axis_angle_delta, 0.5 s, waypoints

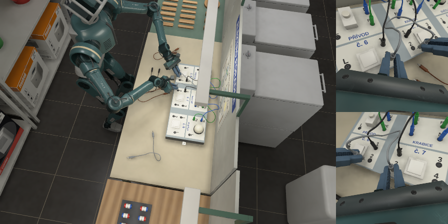R 578 -126 90, 62 37 -69, 51 -86 0, 11. L 583 -19 92, 59 -42 -70, -58 -82 0, 11. Base. Camera 642 -1106 1572, -5 47 -88, 99 16 3

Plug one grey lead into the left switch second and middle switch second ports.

right position: 0.7 0.3 -0.5; rotation: 0.92 -0.39 0.04 0.8; gripper: 0.0
left position: 0.5 -0.3 -0.6; rotation: 0.39 0.92 0.09 0.7; gripper: 0.0
base: 0.0 0.0 0.0
